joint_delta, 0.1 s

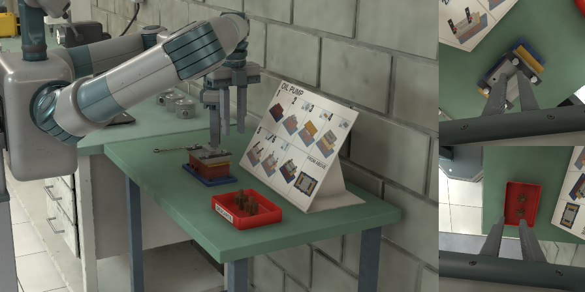R joints 138 53 -120 119 -62 87 147, 480 -302 243, 0 0 -100, 100 0 0, 30. L joints 98 16 -91 99 98 -90 47, 563 -4 111, 0 0 -100, -58 -81 0, 21. Torso joints 643. Camera -249 -1834 756, 39 87 -31, 91 -41 0

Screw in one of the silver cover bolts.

R500500500501500500500500 L511482484472511514808500
